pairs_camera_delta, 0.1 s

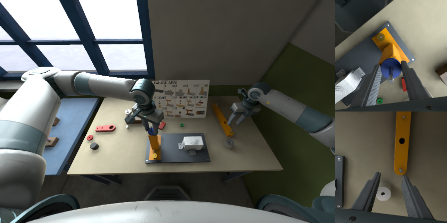R 420 74 712, 0 64 77, 100 -2 1, 46. L -82 99 580, 0 64 77, -89 -34 29, 43. Base. Head 0 50. Camera 736, 0 -64 -77

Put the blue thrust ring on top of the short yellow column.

R: position x=+0 y=+0 z=+0 rotation rx=-0.1 ry=+0.0 rz=+0.0 | L: position x=-1 y=+3 z=+5 rotation rx=+0.2 ry=-0.1 rz=+0.1 grip=-10 | base forward=+0 left=+0 turn_left=+0.0 | head pan=-0.1 tilt=+0.0
